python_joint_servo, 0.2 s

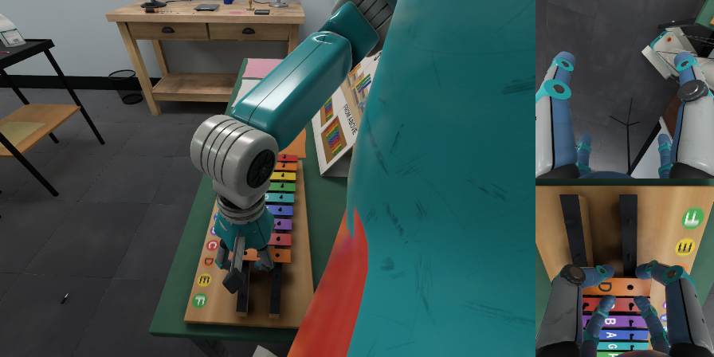R joints 32 49 -81 119 39 -76 99, 240 -220 55, 0 -1 -100, 95 -30 0, 36, tips 0 -25 123, 25 0 122, 0 25 122, -24 0 122. L joints 85 58 -52 88 -83 112 -40, 485 271 508, 0 -1 -100, 0 -100 1, 126, tips 0 73 123, 73 0 123, 0 -73 123, -73 0 123. Torso joints 646. Base. Head -60 45. Camera 117 -70 423, 35 -61 -71, -87 -50 0
right.servo_j([0.555, 0.856, -1.408, 2.085, 0.675, -1.328, 1.736])
right.gripper.move(0.036)
right.move_thumb(0.000, -0.025, 0.123)
right.move_index(0.025, 0.000, 0.122)
right.move_middle(0.000, 0.025, 0.122)
right.move_ring(-0.024, 0.000, 0.122)
left.servo_j([1.476, 1.013, -0.900, 1.533, -1.443, 1.951, -0.695])
left.gripper.move(0.126)
left.move_thumb(0.000, 0.073, 0.123)
left.move_index(0.073, 0.000, 0.123)
left.move_middle(0.000, -0.073, 0.123)
left.move_ring(-0.073, 0.000, 0.123)
torso.move(0.646)
base.move(0.000, 0.000, 0.000)
head.move(-1.047, 0.784)

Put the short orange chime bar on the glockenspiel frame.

right.servo_j([0.556, 0.857, -1.407, 2.087, 0.677, -1.329, 1.735])
right.gripper.move(0.039)
right.move_thumb(0.000, -0.026, 0.122)
right.move_index(0.027, 0.000, 0.123)
right.move_middle(0.000, 0.027, 0.122)
right.move_ring(-0.026, 0.000, 0.122)
head.move(-1.047, 0.783)
